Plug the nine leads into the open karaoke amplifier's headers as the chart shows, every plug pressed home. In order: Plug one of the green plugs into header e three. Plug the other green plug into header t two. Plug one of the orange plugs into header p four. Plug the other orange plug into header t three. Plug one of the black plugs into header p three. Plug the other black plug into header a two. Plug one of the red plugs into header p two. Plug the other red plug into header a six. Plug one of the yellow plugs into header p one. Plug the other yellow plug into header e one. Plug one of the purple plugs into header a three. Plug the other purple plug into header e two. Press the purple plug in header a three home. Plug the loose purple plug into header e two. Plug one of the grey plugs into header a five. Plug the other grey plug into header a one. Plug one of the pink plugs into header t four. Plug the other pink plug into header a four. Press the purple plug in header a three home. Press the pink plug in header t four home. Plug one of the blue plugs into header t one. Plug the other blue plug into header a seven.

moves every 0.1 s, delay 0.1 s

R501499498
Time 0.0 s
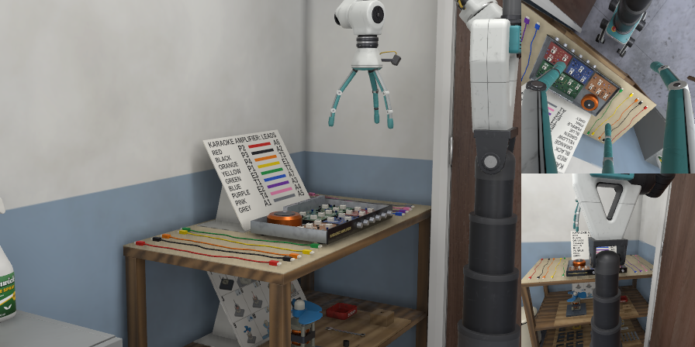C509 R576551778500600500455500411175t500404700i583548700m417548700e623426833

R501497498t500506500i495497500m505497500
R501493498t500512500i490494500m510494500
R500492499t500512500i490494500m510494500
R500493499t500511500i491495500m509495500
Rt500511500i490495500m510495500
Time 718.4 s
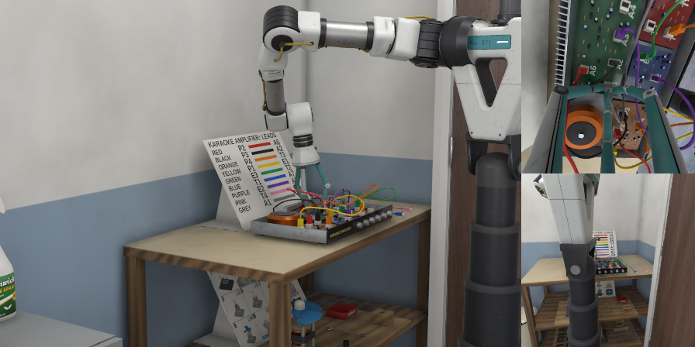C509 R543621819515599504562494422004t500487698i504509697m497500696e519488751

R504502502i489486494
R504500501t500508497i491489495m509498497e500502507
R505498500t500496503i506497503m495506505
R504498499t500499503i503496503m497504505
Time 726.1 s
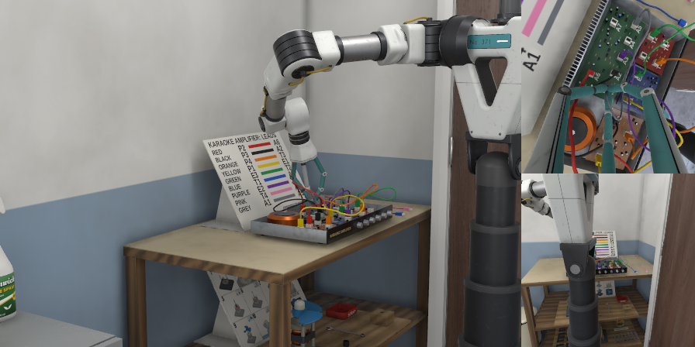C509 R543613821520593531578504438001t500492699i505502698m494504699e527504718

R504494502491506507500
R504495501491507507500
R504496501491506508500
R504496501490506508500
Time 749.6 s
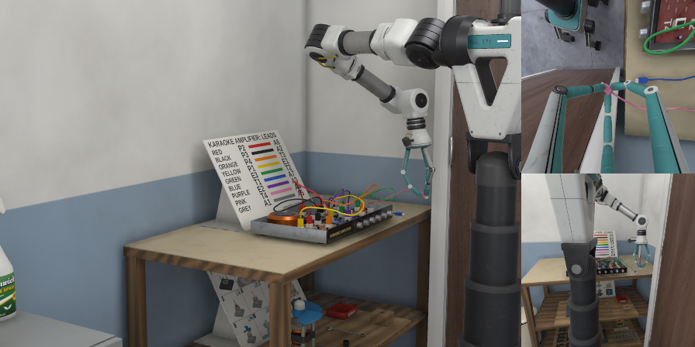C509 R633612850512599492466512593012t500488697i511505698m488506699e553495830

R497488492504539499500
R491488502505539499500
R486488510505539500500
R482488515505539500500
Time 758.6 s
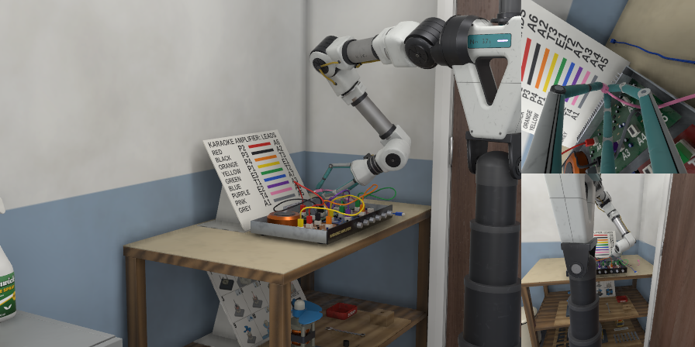C509 R553615866427548548540588473005t500482699i504501700m496501700e557504834

R501494498
hold
hold
hold
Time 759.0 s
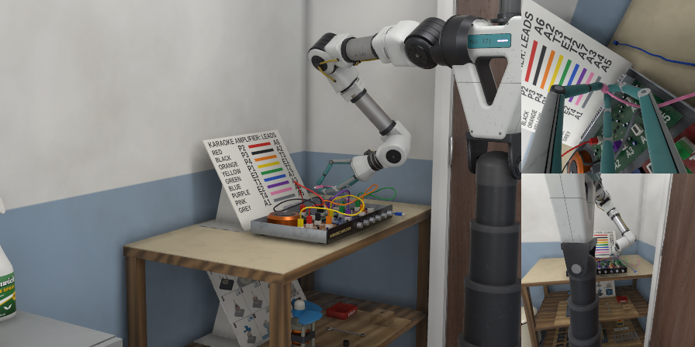C509 R553612866427548548540588474005t500482699i504501700m496501700e556503833

hold
hold
R501490499500500495500t500511497i482491492m518491492
R501480500501499490500m518491491
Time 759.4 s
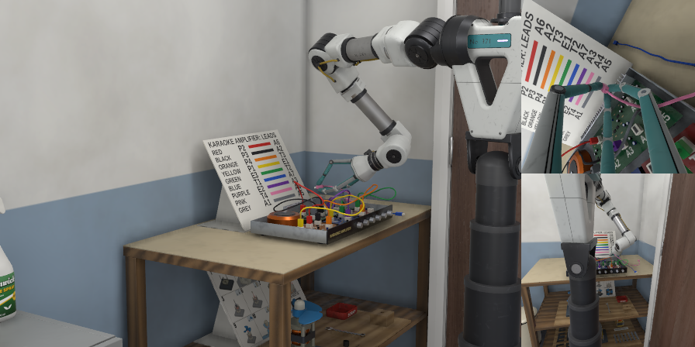C509 R553612866427548548540588474005t500482699i504501700m496501700e556503833

R502470500502497481500
R504467499503495475500m519491491
R509465498505492470500
R513466497506490467500e474437456
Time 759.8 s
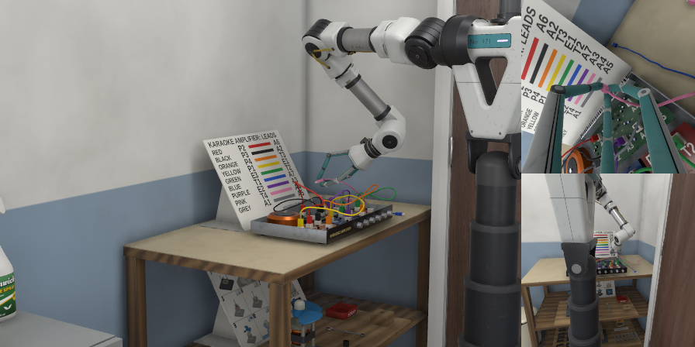C509 R554606866434559547555580476005t500482699i504501700m496501700e550490828

R517467496507486466500
R519469495507484467500
R521472494507482467500
R522476493506480468500
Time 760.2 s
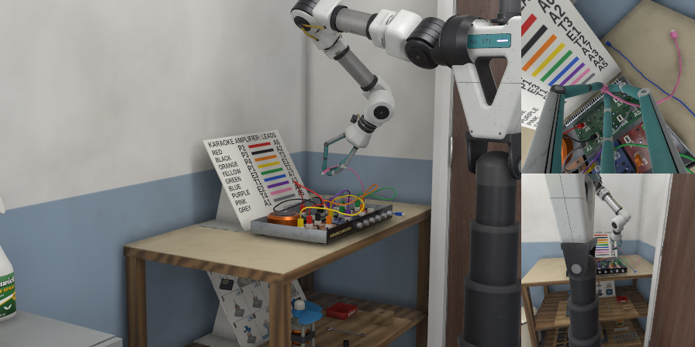C509 R560597865453576544582556490005t500482699i504501700m496501700e541471813

R523479492505478469500
R524482490504477470500
R525485488504476471500
R526488486503475472500
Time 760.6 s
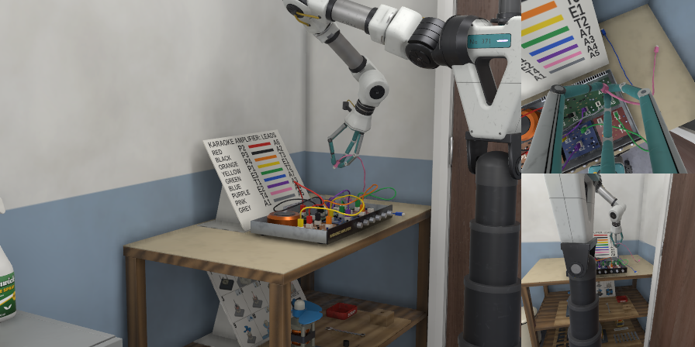C509 R568590862472587540596524514005t500482699i504501700m496501700e535463799

R527490484502473473500
R528492483501472474500
R529495481500471476500
R530498479499471477500
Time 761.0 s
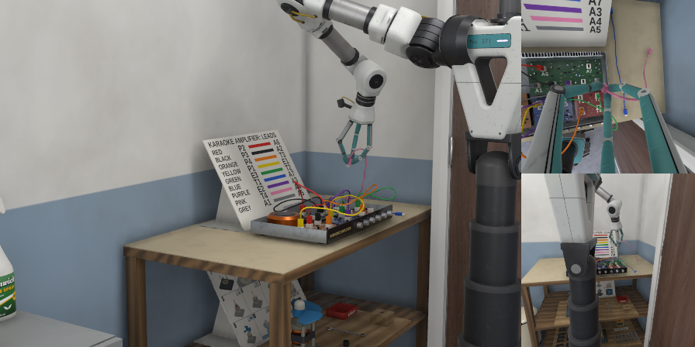C509 R577587857488592537590495543005t500482699i504501700m496501700e531463789

R530501478499473481500
R528503479499476484500
R522506483499482489500
R516507488499488493500
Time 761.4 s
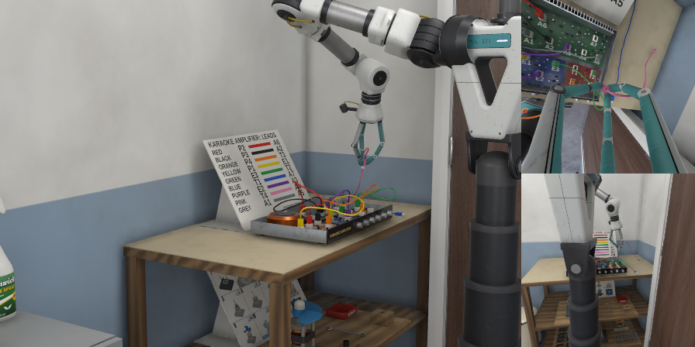C509 R587587850499594534569476568005t500482699i504501700m496501700e527468785

R510506493499493496500
hold
hold
hold
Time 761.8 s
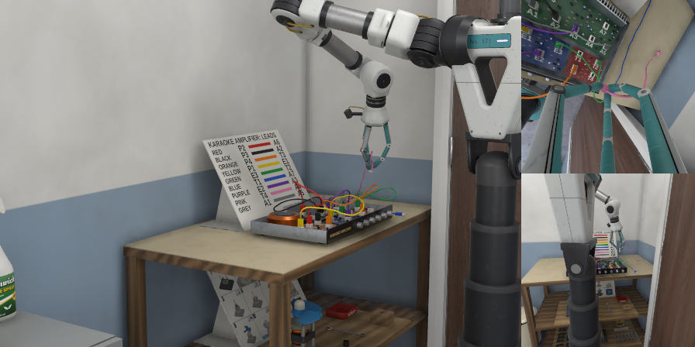C509 R591590847501594533559473576005t500482699i504501700m496501700e527471785

hold
hold
hold
hold
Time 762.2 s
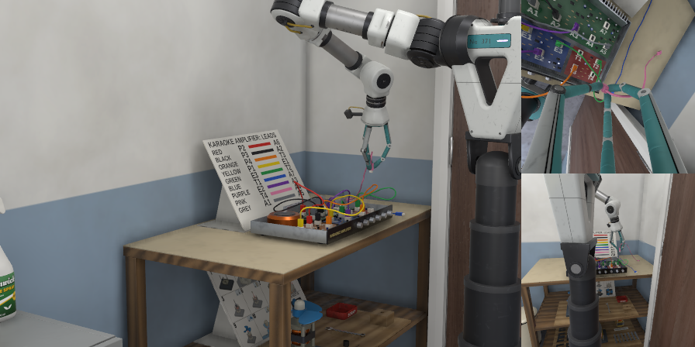C509 R591590847501594533559473576005t500482699i504501700m496501700e527471785

hold
hold
R502500500
hold
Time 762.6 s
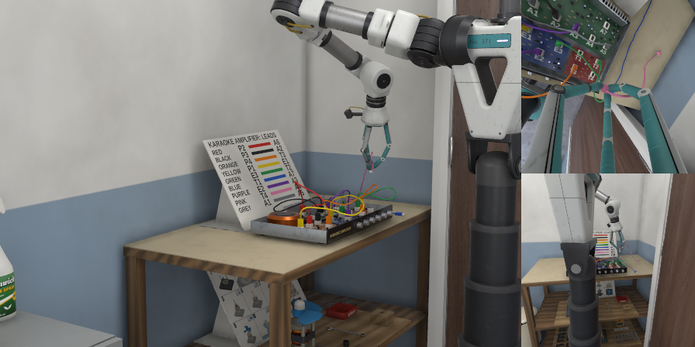C509 R591590847501594533559473576005t500482699i504501700m496501700e527471785

hold
hold
hold
hold
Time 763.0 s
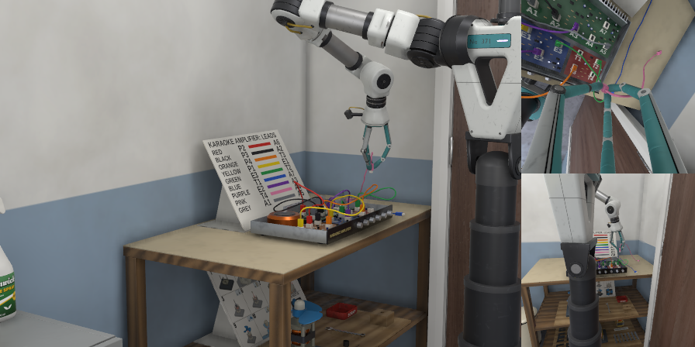C509 R591590847501594533559473576005t500482699i504501700m496501700e527471786

R502509495501500501500t500513496i479490490m521489490
R502521492t500515495i477488489m523488489
R502534488m523488488
R502541489
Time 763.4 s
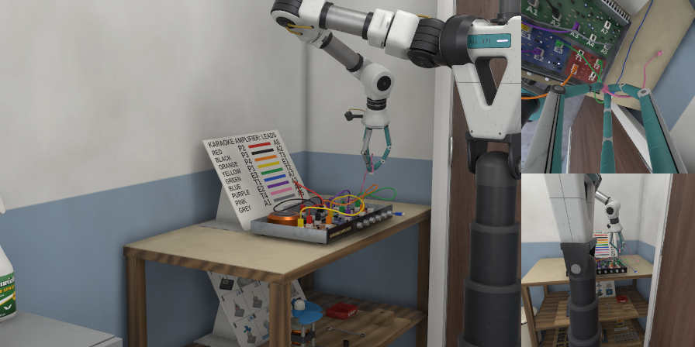C509 R591592846501594534559472576004t500482699i504501700m496501700e527472787

R501543490
R501541494
R501536497
R501530499
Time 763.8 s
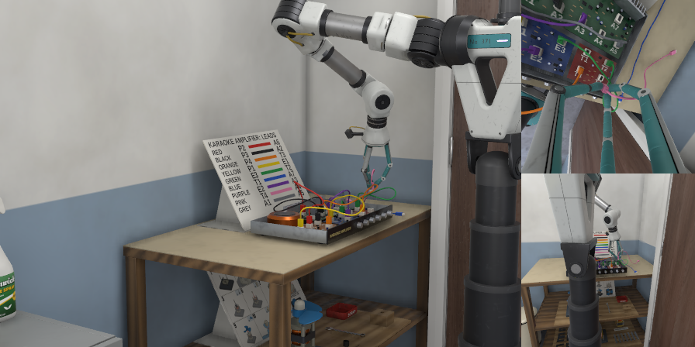C509 R591606843501594534560472575004t500483698i504501700m496501700e528479794

R502523502
R502516504
R502510507
R502506508
